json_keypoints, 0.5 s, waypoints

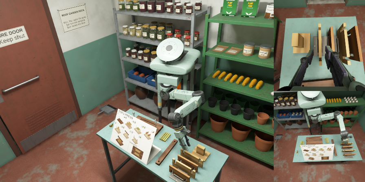R 717 354 944, 9 42 -90, 97 -24 -1, 36. Base. Camera 1753 653 2105, -71 -46 -53, -49 86 -10
{"arm": {"points": [705.9, 303.7, 1051.8, 689.8, 361.1, 944.0, 743.7, 347.8, 943.2]}, "base": [0.0, 0.0, 0.000]}

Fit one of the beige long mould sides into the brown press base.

{"arm": {"points": [721.3, 334.7, 1034.8, 705.5, 393.6, 927.7, 759.7, 381.7, 927.6]}}
